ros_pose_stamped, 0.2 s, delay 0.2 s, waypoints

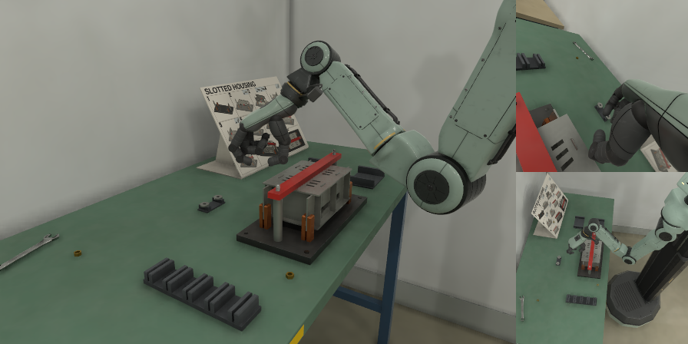R 501 -270 124, 3 2 -100, 100 -2 3, 19, tips 22 30 128, 23 83 130, 8 52 90, -13 48 79. Base. Camera 427 523 390, 9 -94 -33, -100 -9 -2
pose: {position: {x: 0.5011, y: -0.2701, z: 0.1240}, orientation: {x: 0.714, y: 0.700, z: 0.018, w: 0.002}}
gripper: {position: 0.0189}
thumb: {thumb_x: 0.0223, thumb_y: 0.0297, thumb_z: 0.1284}
index: {index_x: 0.0230, index_y: 0.0830, index_z: 0.1301}
middle: {middle_x: 0.0079, middle_y: 0.0524, middle_z: 0.0896}
ring: {ring_x: -0.0134, ring_y: 0.0483, ring_z: 0.0794}
base: {forward: 0.0000, left: 0.0000, turn_left: 0.000}

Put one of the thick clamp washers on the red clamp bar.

pose: {position: {x: 0.5812, y: -0.2818, z: 0.0898}, orientation: {x: 0.584, y: 0.812, z: 0.020, w: 0.010}}
gripper: {position: 0.0190}
thumb: {thumb_x: 0.0224, thumb_y: 0.0297, thumb_z: 0.1281}
index: {index_x: 0.0230, index_y: 0.0838, index_z: 0.1304}
middle: {middle_x: 0.0079, middle_y: 0.0524, middle_z: 0.0897}
ring: {ring_x: -0.0139, ring_y: 0.0486, ring_z: 0.0789}
